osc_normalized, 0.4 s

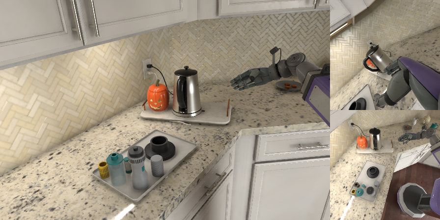R 649 -103 1158, 38 83 -40, 85 -49 -21, 66, tips 15 8 122, 21 88 123, 4 89 123, -12 90 120, -28 90 104. Camera 11 668 1535, 75 -49 -45, -57 -82 -6

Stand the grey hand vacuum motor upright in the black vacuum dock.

[0.000, 0.502, -0.115, -0.112, -0.095, 0.406, -0.47, 0.000, 0.000, 0.000, 0.000, 0.000, 0.000, 0.000, 0.000, 0.000, 0.000, 0.000, 0.000, 0.000, 0.000, 0.000]
